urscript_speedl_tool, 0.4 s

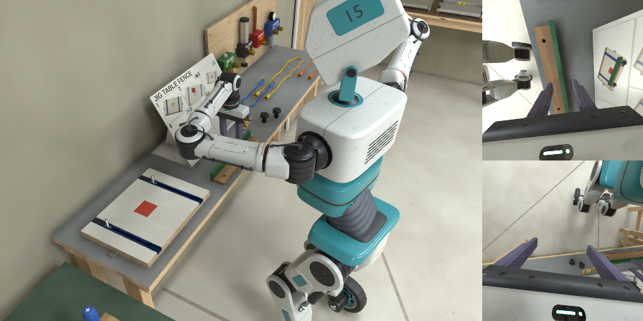R 362 673 1408, 0 100 -1, -69 0 -73, 128. L -38 888 1190, 1 100 2, -88 0 48, 50. Base. Camera 965, 0 63 77, 100 0 0

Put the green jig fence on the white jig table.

speedl(in_tool([0.000, 0.000, 0.000, 0.00, 0.00, 0.00]), a=5) # right
rq_move(0) # right
speedl(in_tool([0.001, -0.004, 0.044, 0.01, 0.02, -0.02]), a=5) # left
rq_move(187) # left
set_base([0.000, 0.000, 0.000])
